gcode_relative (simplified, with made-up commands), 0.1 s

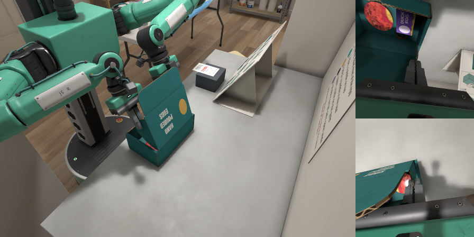R 567 -202 168, 43 -3 -90, -11 -99 -2, 2. L 576 -2 170, 48 -2 -88, 1 100 -2, 2. Base. Camera 936 -547 689, -38 59 -71, 84 54 -1

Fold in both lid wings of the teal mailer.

T1 G91 G1 X-4.0 Y10.0 Z-6.8 A-0.4 B-4.6 C0.1 S0.3
T2 G91 G1 X-4.2 Y10.4 Z-6.7 A-0.3 B-4.5 C0.1 S0.0
